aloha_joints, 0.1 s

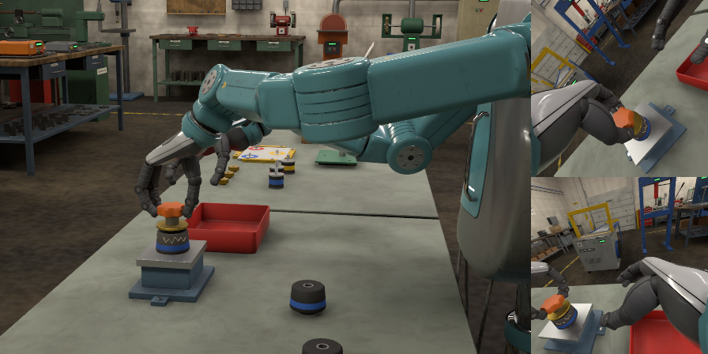R joints 40 12 -25 84 40 -52 50, 622 -45 148, 12 78 -61, 99 -15 0, 71, tips 15 4 124, 21 90 126, 4 90 125. L joints 83 27 -86 82 50 -63 55, 611 112 132, 0 0 -100, -99 14 0, 37, tips 15 -21 124, 21 -73 125, 4 -73 125. Torso joints 366. Base. Camera 240 1224 459, 19 -96 -23, -98 -19 1
[1.445, 0.471, -1.506, 1.426, 0.874, -1.093, 0.959, 0.39, 0.015, -0.021, 0.124, 0.021, -0.073, 0.125, 0.004, -0.073, 0.125, 0.702, 0.206, -0.432, 1.461, 0.692, -0.912, 0.866, 0.74, 0.015, 0.004, 0.124, 0.021, 0.090, 0.126, 0.004, 0.090, 0.125, 0.366, 0.000, 0.000, 0.000]

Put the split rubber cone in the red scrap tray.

[1.438, 0.394, -1.495, 1.407, 0.759, -1.302, 1.275, 0.23, 0.016, -0.035, 0.121, 0.020, -0.062, 0.123, 0.004, -0.065, 0.123, 0.701, 0.207, -0.432, 1.463, 0.692, -0.912, 0.867, 0.74, 0.015, 0.003, 0.124, 0.021, 0.090, 0.126, 0.004, 0.090, 0.125, 0.366, 0.000, 0.000, 0.000]
